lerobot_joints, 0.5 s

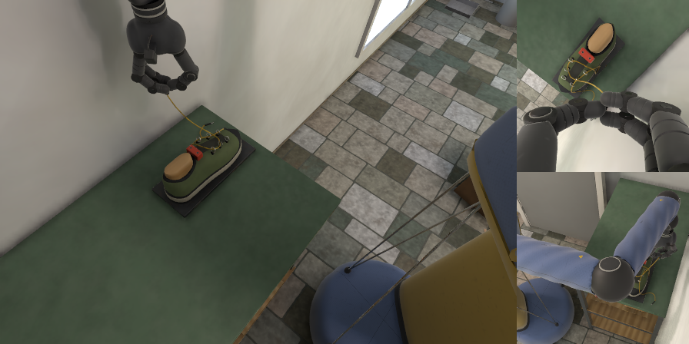R joints 110 45 -119 100 -74 11 141, 784 -338 265, -1 0 -100, 100 2 -1, 0, tips 0 -8 158, 15 6 159, -15 7 160. Torso joints 828. Base. Camera 585 218 792, -2 -54 -84, -100 -4 5
{"j1.pos": 109.8, "j2.pos": 45.2, "j3.pos": -118.8, "j4.pos": 99.7, "j5.pos": -73.6, "j6.pos": 11.4, "j7.pos": 141.5, "grip.pos": 0, "thumb_x.pos": 0.0, "thumb_y.pos": -7.8, "thumb_z.pos": 158.2, "index_x.pos": 15.2, "index_y.pos": 5.6, "index_z.pos": 159.0, "middle_x.pos": -15.2, "middle_y.pos": 6.8, "middle_z.pos": 159.7, "t1.pos": 828.0, "forward.pos": 0.0, "left.pos": 0.0, "turn_left.pos": 0.0}

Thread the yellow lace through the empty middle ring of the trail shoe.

{"j1.pos": 109.1, "j2.pos": 44.2, "j3.pos": -118.8, "j4.pos": 98.3, "j5.pos": -72.8, "j6.pos": 11.0, "j7.pos": 141.7, "grip.pos": 0, "thumb_x.pos": 0.0, "thumb_y.pos": -5.6, "thumb_z.pos": 156.8, "index_x.pos": 15.2, "index_y.pos": 5.2, "index_z.pos": 158.3, "middle_x.pos": -15.2, "middle_y.pos": 4.4, "middle_z.pos": 158.4, "t1.pos": 827.9, "forward.pos": 0.0, "left.pos": 0.0, "turn_left.pos": 0.0}
